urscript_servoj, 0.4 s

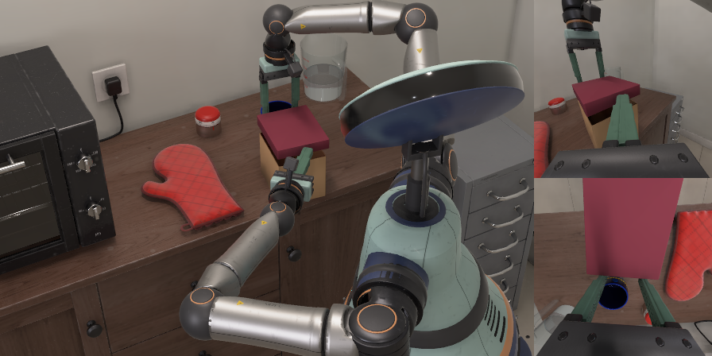R joints -17 134 15 89 -47 84 -117, 413 -404 949, 0 2 -100, 80 60 1, 58. L joints 85 5 -94 106 -9 -13 -86, 313 -272 946, 3 -100 -4, -100 -3 0, 0. Torso joints 171. Camera -105 1175 2086, 26 -74 -62, -95 -31 -3
servoj([-0.2997, 2.3407, 0.2581, 1.5503, -0.8176, 1.4728, -2.0459]) # right
rq_move(71) # right
servoj([1.4881, 0.0885, -1.6432, 1.8539, -0.1634, -0.2276, -1.4952]) # left
rq_move(255) # left
set_torso([0.171])

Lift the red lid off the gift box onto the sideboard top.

servoj([-0.2441, 2.2950, 0.2211, 1.5684, -0.8335, 1.5067, -2.0677]) # right
servoj([1.4944, 0.0133, -1.6479, 1.8175, -0.1570, -0.2812, -1.4920]) # left
